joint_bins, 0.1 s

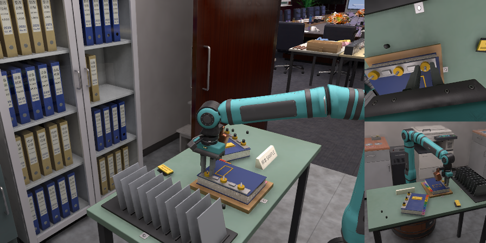R joints -35 -6 110 0 76 108, 494 301 79, 0 1 -100, 96 29 1, 24. Base. Camera -248 1011 695, 72 -58 -38, -62 -78 0

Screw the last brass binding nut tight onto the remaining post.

128 128 128 129 127 163 0 128 128 128
